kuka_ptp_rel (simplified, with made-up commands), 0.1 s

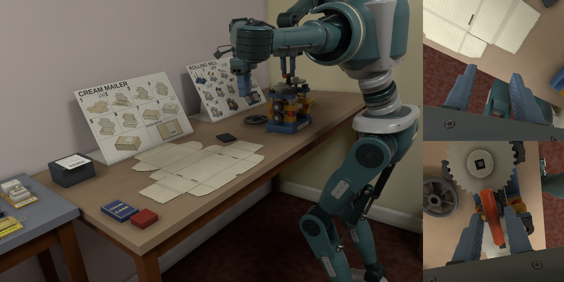R joints 117 14 -106 115 -69 72 4, 325 1 232, -1 -1 -100, -100 1 1, 27. L joints 113 84 -104 134 -82 95 -115, 306 318 229, -1 -1 -100, 27 -96 1, 42. Torso joints 419. Base. Camera -399 1211 471, 67 -66 -34, -73 -68 -10

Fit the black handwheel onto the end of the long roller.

R: PTP_REL {A1 0.80, A2 0.62, A3 1.23, A4 -0.48, A5 1.28, A6 1.16, A7 -0.79}
